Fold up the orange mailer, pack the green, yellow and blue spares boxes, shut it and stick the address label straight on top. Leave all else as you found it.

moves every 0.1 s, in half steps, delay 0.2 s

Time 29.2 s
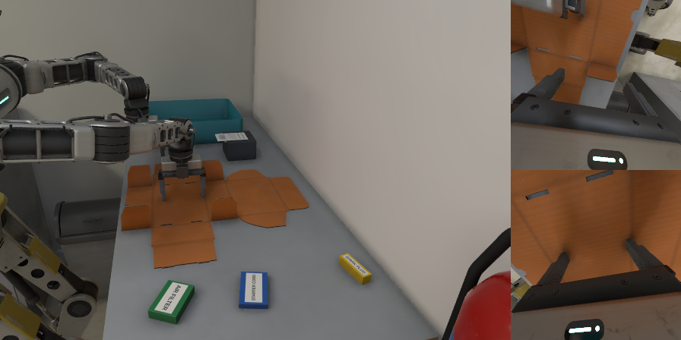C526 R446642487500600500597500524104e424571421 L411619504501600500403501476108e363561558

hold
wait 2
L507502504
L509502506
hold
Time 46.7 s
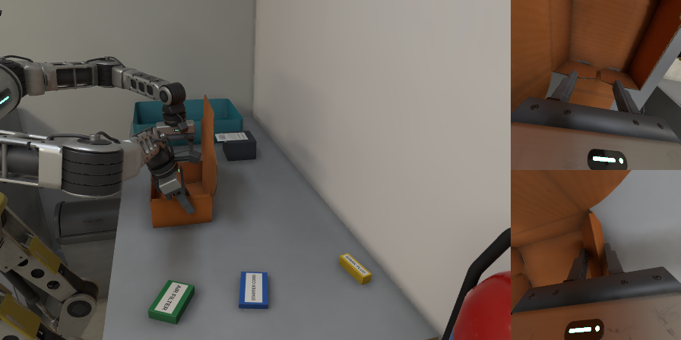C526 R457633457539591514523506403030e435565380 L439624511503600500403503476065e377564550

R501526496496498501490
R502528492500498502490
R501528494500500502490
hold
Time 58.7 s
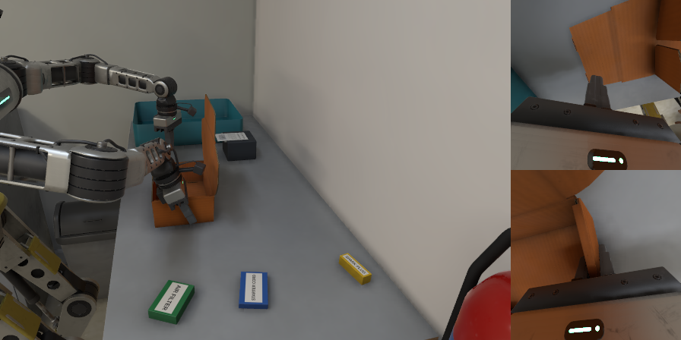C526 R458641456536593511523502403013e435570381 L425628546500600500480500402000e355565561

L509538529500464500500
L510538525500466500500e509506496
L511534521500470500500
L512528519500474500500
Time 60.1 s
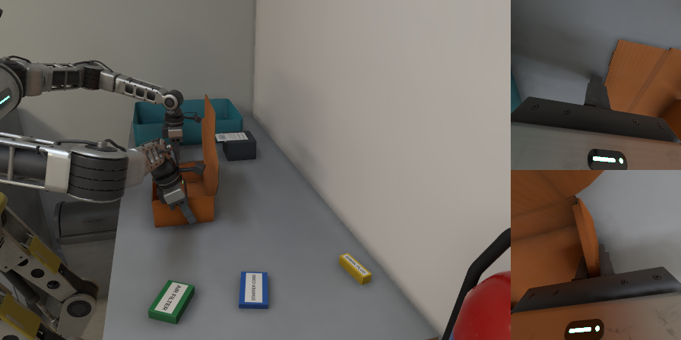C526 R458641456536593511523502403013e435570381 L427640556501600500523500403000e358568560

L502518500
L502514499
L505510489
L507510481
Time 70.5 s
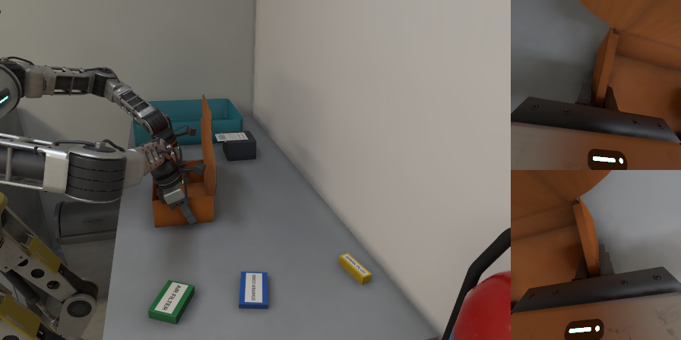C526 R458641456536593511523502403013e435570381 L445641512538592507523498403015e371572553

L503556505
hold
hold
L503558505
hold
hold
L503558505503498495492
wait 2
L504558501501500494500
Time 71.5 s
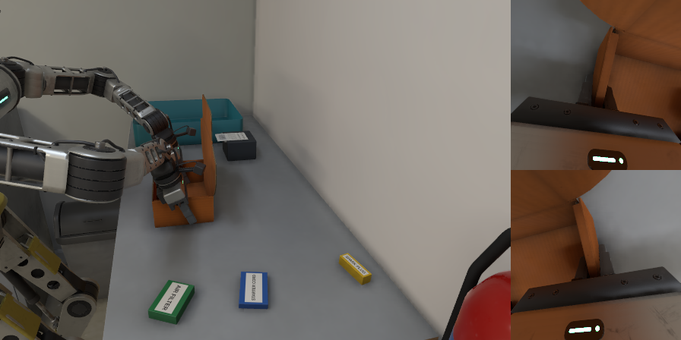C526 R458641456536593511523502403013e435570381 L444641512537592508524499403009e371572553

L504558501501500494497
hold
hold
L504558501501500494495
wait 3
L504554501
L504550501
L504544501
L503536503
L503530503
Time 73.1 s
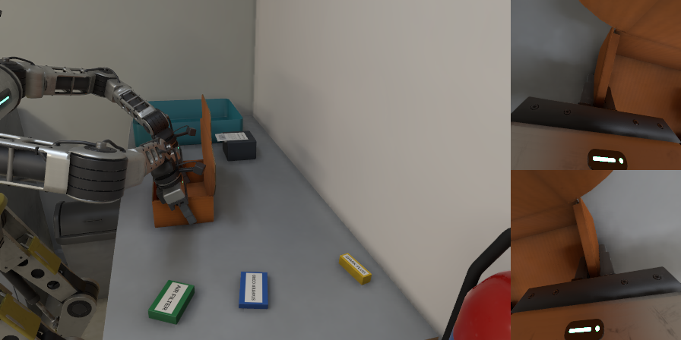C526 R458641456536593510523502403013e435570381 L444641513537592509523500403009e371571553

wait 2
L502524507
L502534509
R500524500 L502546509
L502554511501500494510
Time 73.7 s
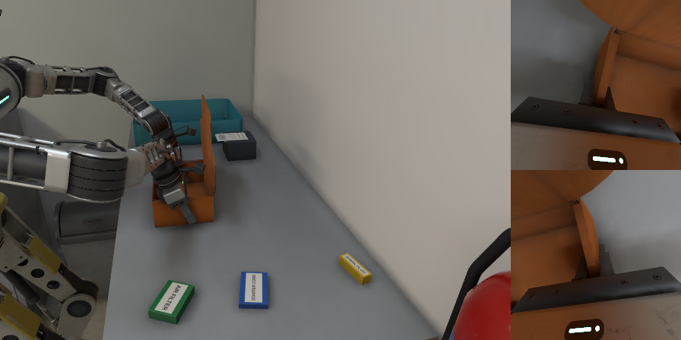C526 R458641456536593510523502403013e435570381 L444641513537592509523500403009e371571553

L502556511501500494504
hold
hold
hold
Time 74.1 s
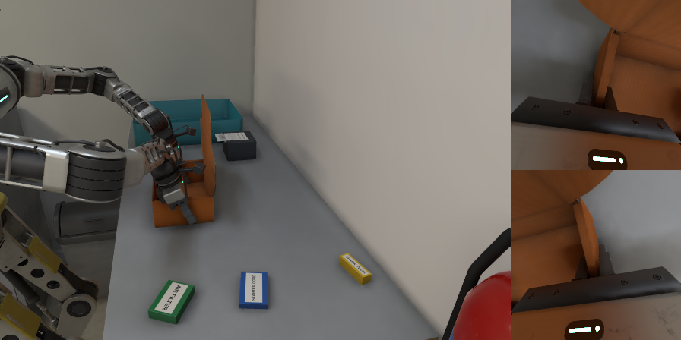C526 R458641456536593511523502403013e435570381 L445641512537592508523499403013e371572553

hold
R502516500501500496522 L502544511503500497522
R502510500 L502530509
R504500499 L503514505
R504492499 L505500503
R507486498 L504486501
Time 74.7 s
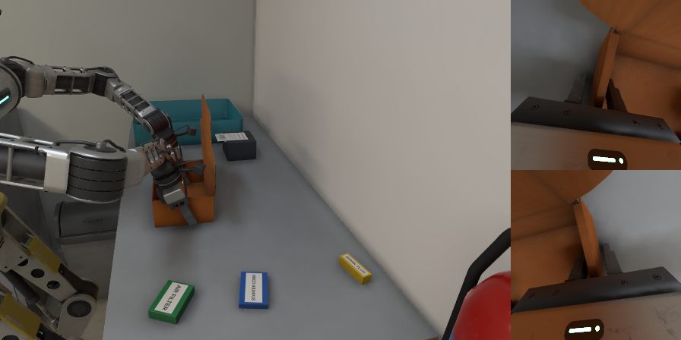C526 R458641456536593511523502403035e435570381 L444641513536593509523500403035e371572553

R504484499 L504478499
L502484499
R500498500
hold
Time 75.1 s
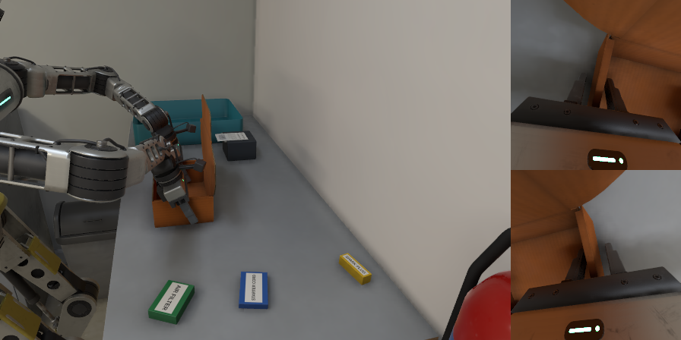C526 R459638455537592511523502403035e435568380 L445637512538592509523500403035e371570553

L500502500
hold
hold
L498502500
R499502498
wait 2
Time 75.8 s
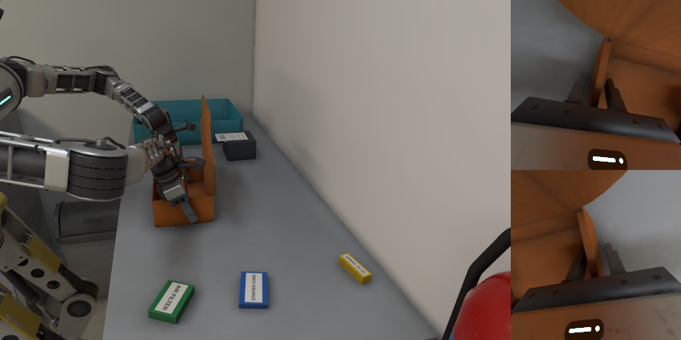C526 R459638455537592511523502403035e435568379 L445637512539592509523500403035e371570554

hold
L500504502507500498497
L499506504513500497494
L499506504515500497500e514494493
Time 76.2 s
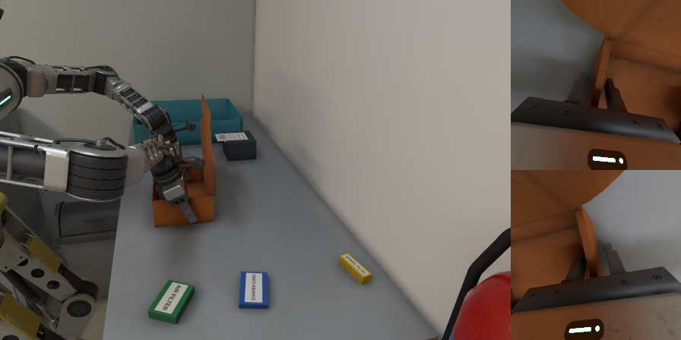C526 R458638455537592511523502403035e435568379 L445637513540591511523502403035e371571553

Re501494504 L501504504517500496497
L501504504517500496500
L499506506515500497500
L499510504509500498500
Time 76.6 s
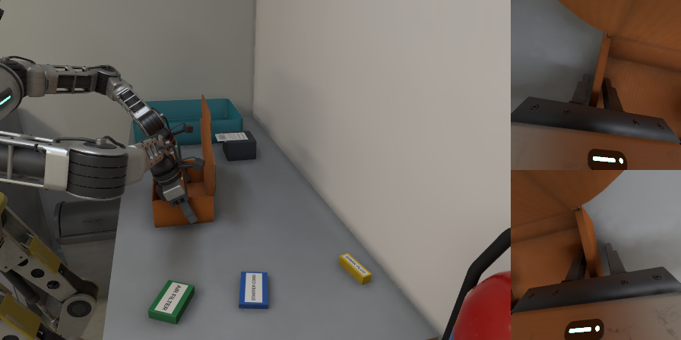C526 R458638455537592511523502403035e435567380 L445638514542588522523513404026e374570552

L500514502
L497518503
L497526505
L497534505
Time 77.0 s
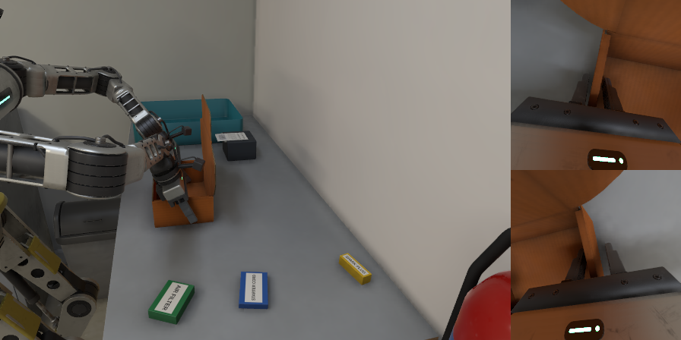C526 R458638455537592511523502403035e435567380 L445639514543587526523517404026e375571551

L496542507
L498550510502500500500
R503504503 L497556512
L497556512
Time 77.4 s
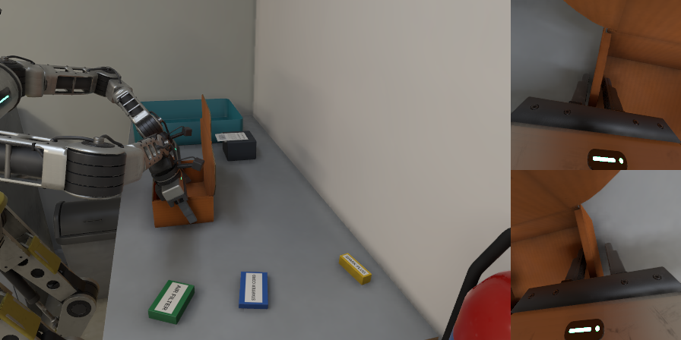C526 R458637455538592511523502403035e435567380 L445639514542587525523517404026e375571551

hold
hold
hold
R494474501 L500538508504500493519
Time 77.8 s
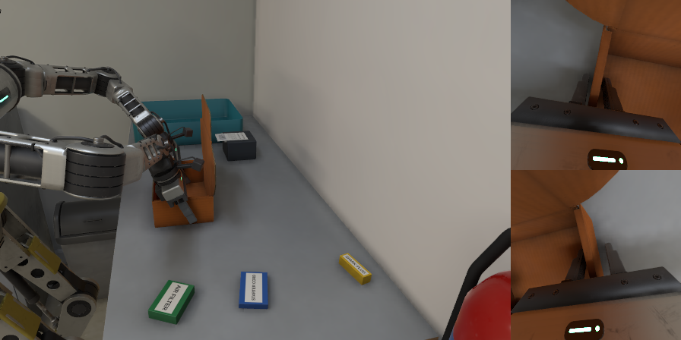C526 R458638455538592511523502403035e435568380 L444640514540588525523517404026e375571551

R482444498 L501520506
R473420493 L501500502
R467412490498498501500e502448482 L504480491
R472416473495488503500e497446468 L503456495e495496503
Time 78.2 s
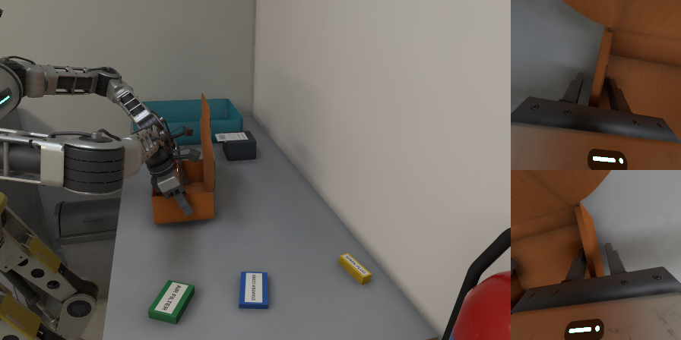C526 R454627454537592511523502403035e436563377 L444639514540588526523517404045e375571551

R478430456493478504515 L502436500e494472509
R493458435492470508500 L498424501e496454509
R507484421489466510531 L493414504500502500500
R512496416489466510500 L474420514499510504500
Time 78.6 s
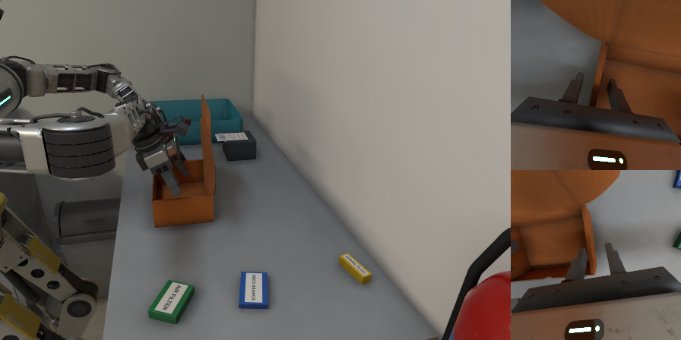C526 R450612445532594512537499407035e434553366 L444627514543587526523517404045e374565552

R514500417489466510540 L452434528501520506500
R514502417489464510524 L437448538502526509500
R514502417489464510514 L431458541503530511500
R514502417489464510500 L429462540503532513500
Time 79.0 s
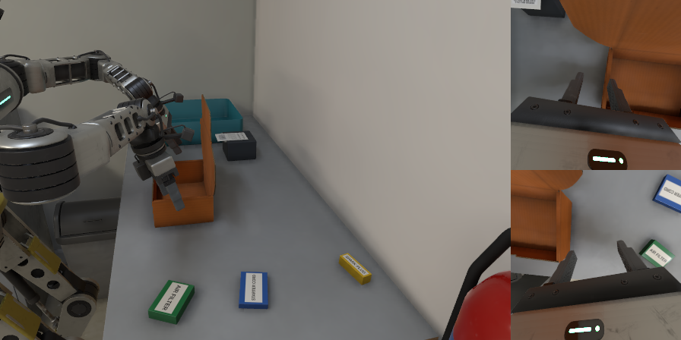C526 R452611426522597512561496421083e427553349 L435611519542588521510519402045e362558559

R514500417487464509500 L431464539503530513500
R514500415488464507500e467496457 L441470533502526511500
R514502415490464508500e467496459 L453478526502520509500e438492508
R514502415489464510500e470502464 L473486516501512506500
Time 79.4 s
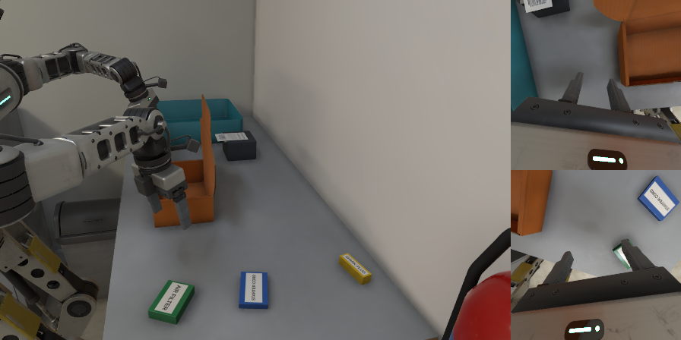C526 R455611408512599509580495440089e420553337 L420603527538591514486520403045e342556564

R514504417489464510500e474502471
R512518423489466510500e477506476
R512532433490468508500e487508487
R508546457493476504500
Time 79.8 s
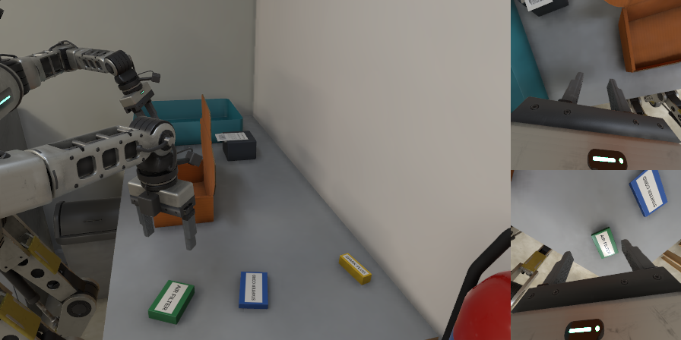C526 R458613390503600504593498464089e413554330 L417601529536592512480520404045e338555565

R503554478495486503500
R502538492
hold
R500500502
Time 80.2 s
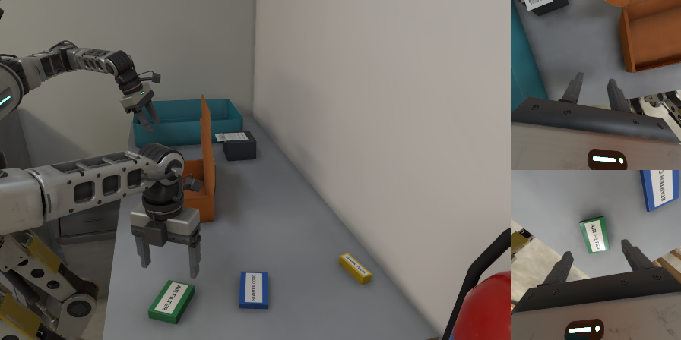C526 R459622383500600500597500476089e413557329 L417601529536592512480520404045e338555565

hold
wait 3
R500498500
L500498500
hold
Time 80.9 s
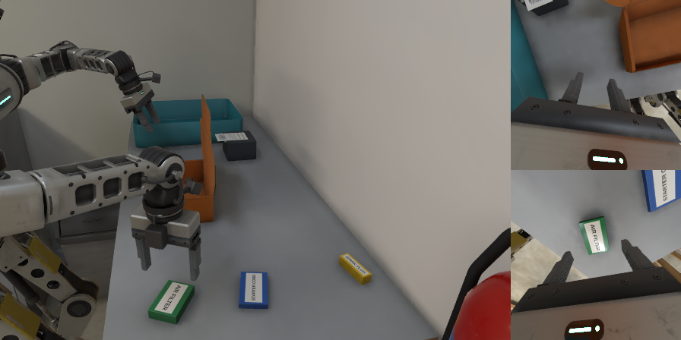C526 R459622383500600500597500475089e413557329 L417601529536592512480520404045e338555565

L500500500
hold
R502510500500500500497
R502530500
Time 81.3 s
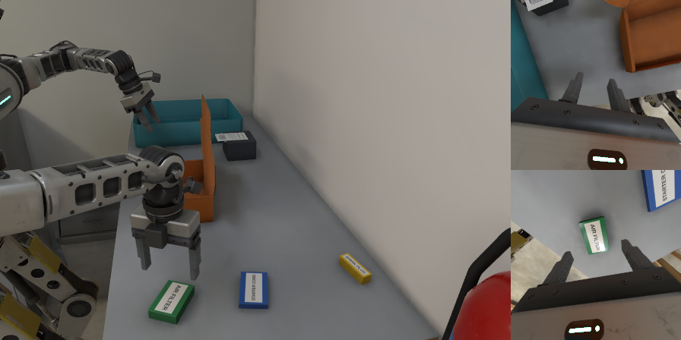C526 R459622383500600500597500475089e413557329 L417601529536592512480520404045e338555565

R500548502500500500497
R500558502
R500556500500500500497
R500552500
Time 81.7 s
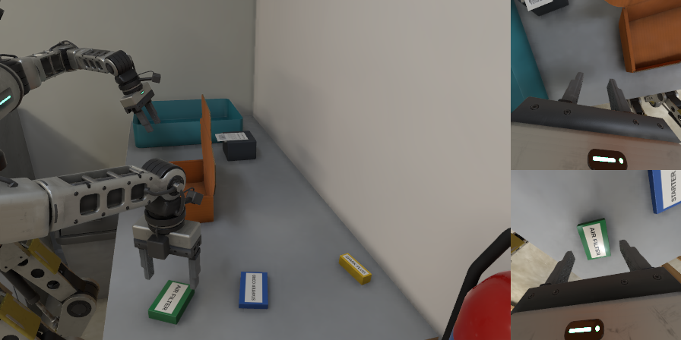C526 R460631384500600500597500475083e414560330 L417601529536592512480520404045e338555565

R500542500500500500497
R500534500
R500522500
hold
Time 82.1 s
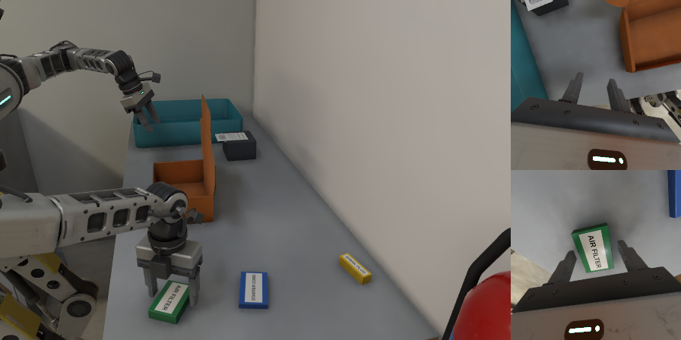C526 R460641384500600500597500475077e415563331 L417601529536592512480520404045e338555565

hold
R500500500500500500497
R500500500500500500496
hold
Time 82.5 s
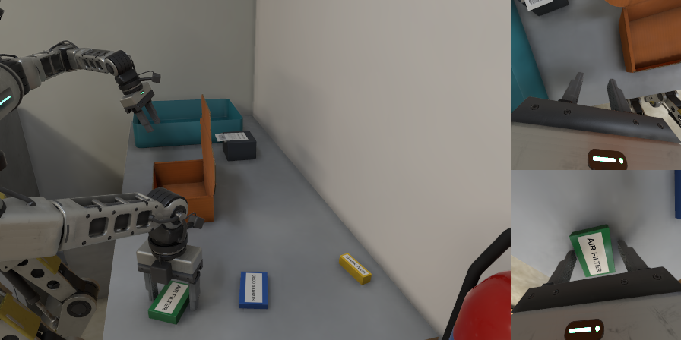C526 R460642384500600500597500475074e415563332 L417601529536592512480520404045e338555565

R500500500500500500497
hold
R500500500500500500497
hold
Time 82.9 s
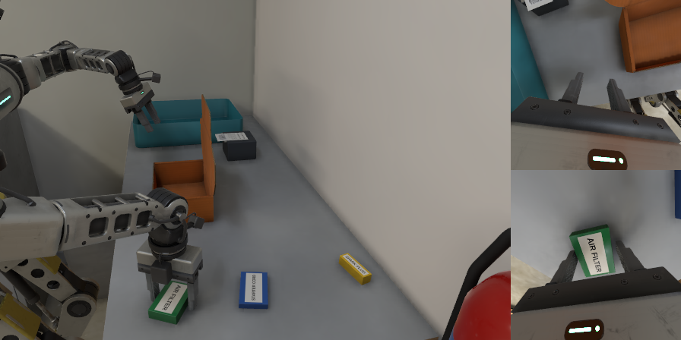C526 R460642384500600500597500475070e415563332 L417601529536592512480520404045e338555565

R500500500500500500497
hold
R500500500500500500497
hold
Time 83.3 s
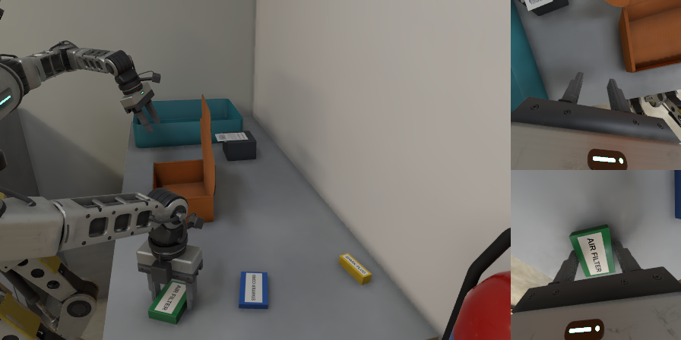C526 R460642384500600500597500475064e415563332 L417601529536592512480520404045e338555565

R500500500500500500497
hold
R500500500500500500497
hold
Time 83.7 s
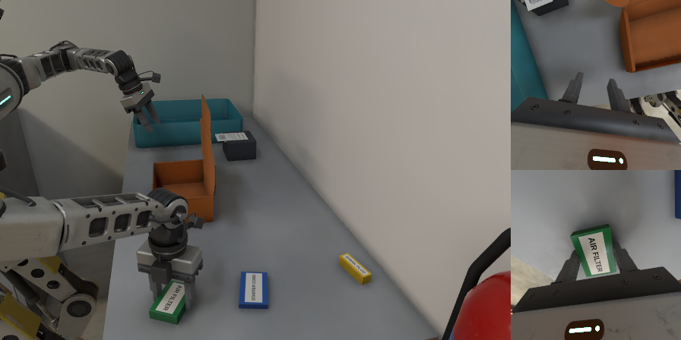C526 R460642384500600500597500475057e415563332 L417601529536592512480520404045e338555565

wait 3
R500474500
R500446500e496476493
R500422500500504498500e492468490
R500410502500508500500
R496404516500518500500
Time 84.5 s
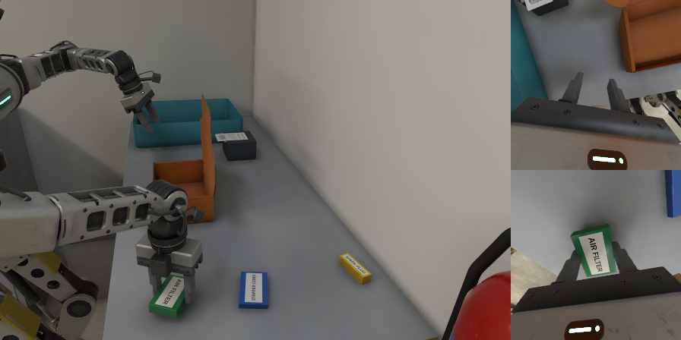C526 R460634384500600500597500475057e414559330 L417601529536592512480520404045e338555565

R492410533500526500500
R487438563500530502500
R482472590500532502500e543480552
R481492604500532500500
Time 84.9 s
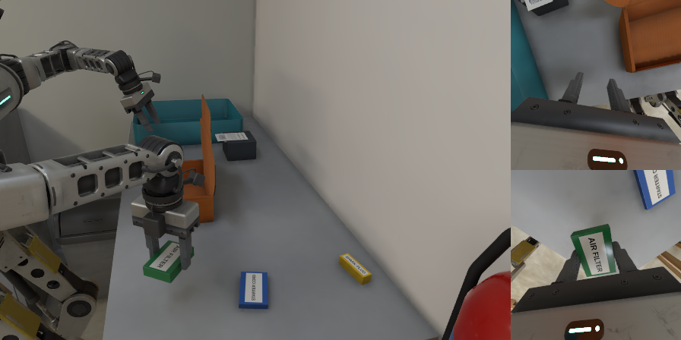C526 R458614389501600501592499460057e416554332 L417601529536592512480520404045e338555565

R481498606500532500500
R479500606500532500500
R479502604500532500500
R479502604500530500500
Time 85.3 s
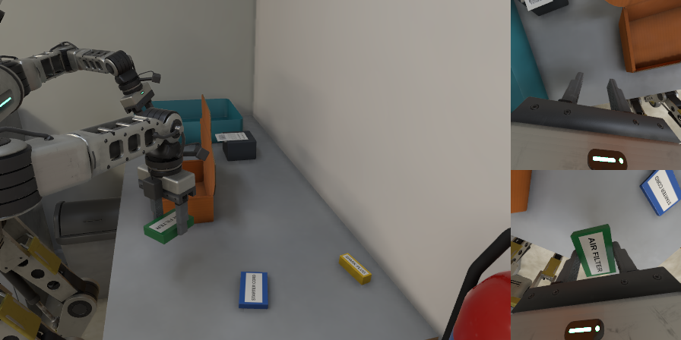C526 R454612412500600500580500439057e427552348 L417601529536592512480520404045e338555565

R481500606502530500500e532496590
R481500606502532500500e525492592
R479500604500532500500
R479500604500532500500
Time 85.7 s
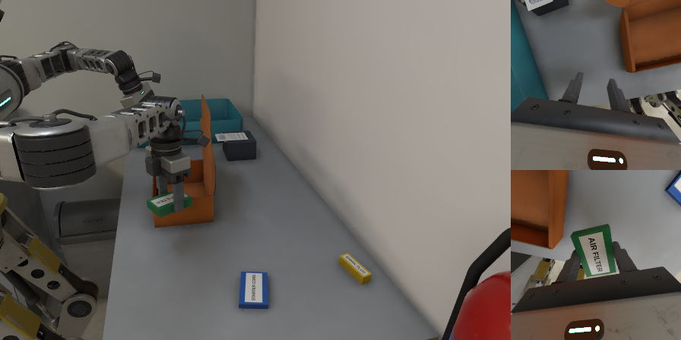C526 R450612435500600500563500423057e434551368 L417601529536592512480520404045e338555565

R479500606502532499500
R479500604502530499500
R479500604500530500500e488498600
R481500606500528500500e479496604
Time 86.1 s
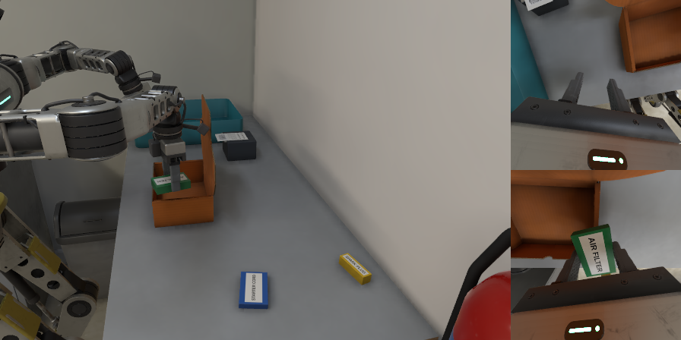C526 R445613458500600500543500410057e435552390 L417601529536592512480520404045e338555565

R481498606500524498500
R480500602502514499500
R481504598
R489514580
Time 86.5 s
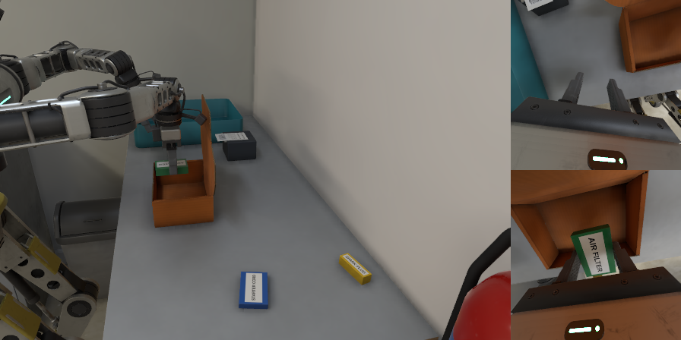C526 R441612481500600499524499403057e429553413 L417601530536592512480520404045e338555565

R494524558
R501518529
R500506508500500500500
hold
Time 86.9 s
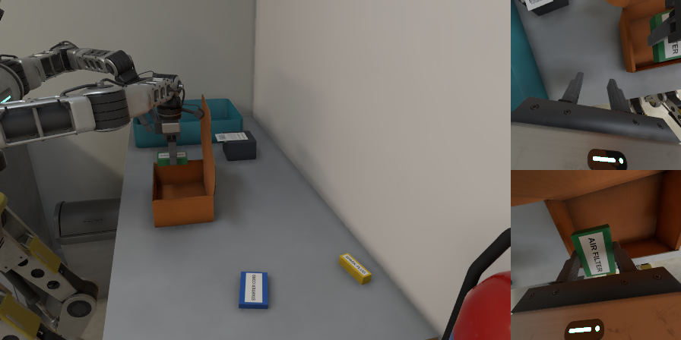C526 R438616497500600500523500403057e421557427 L417601530536592512480520404045e338555565

R500500500
hold
R502504500
R502522500
R504546501
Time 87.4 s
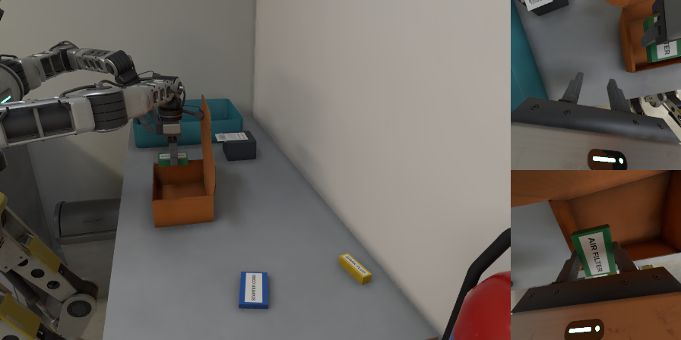C526 R438616498500600500523500403057e421557428 L417601529536592512480520404045e338555565

R506564501
R506574501e489532512
R504572501e487534511
R504562501
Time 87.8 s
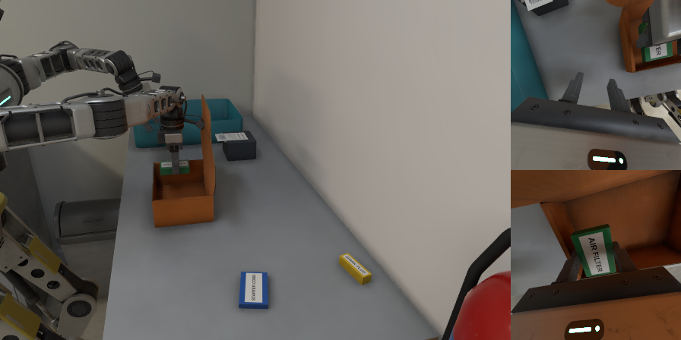C526 R439627498500600500523500403057e419564430 L417601529536592512480520404045e338555565

R504548501
R504532501500498500510
R502516500
hold
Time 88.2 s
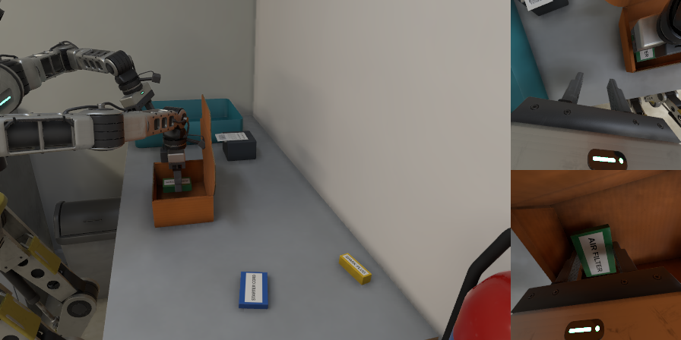C526 R440640498500600500524500403057e416570432 L417601529536592512480520404045e338555565

R500500500
hold
R500500500
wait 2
R498472500
R494440499
